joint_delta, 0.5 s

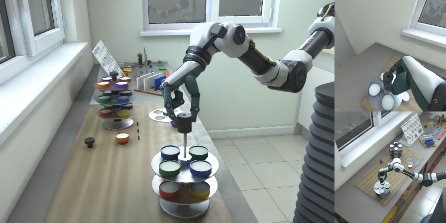R joints 62 -9 64 5 -78 31, 731 -87 247, 13 48 -87, 97 -25 0, 15, tips 15 25 124, 16 66 126, 7 44 63, -10 42 56, -22 41 51. Torso joints 316. Base. Camera 1083 428 504, -48 -80 -36, -85 52 -1

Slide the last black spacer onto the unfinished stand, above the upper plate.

R495499498500507499485t502517495i502483495m500500500r500499500l500500500 B500500500
